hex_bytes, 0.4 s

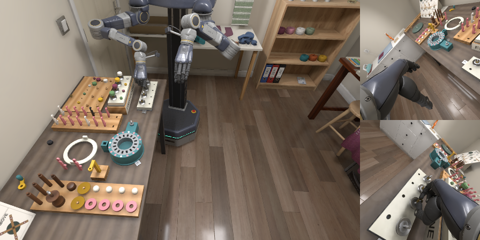R -211 727 985, 0 100 0, 5 0 -100, 2, tips 17 34 106, 18 57 108, 6 45 64, -10 42 58, -22 41 52. L 7 532 831, 0 100 0, 27 0 96, 96, tips 15 12 123, 21 -106 124, 4 -106 125, -13 -107 122, -28 -104 102. Base. Camera 1629, 1 72 69, 100 -1 0

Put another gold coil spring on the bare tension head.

8067F7884800800800FFF800800800800800800800800800800800800800800800800800800800800800000800800800800800800800800800800800800800800800800800800
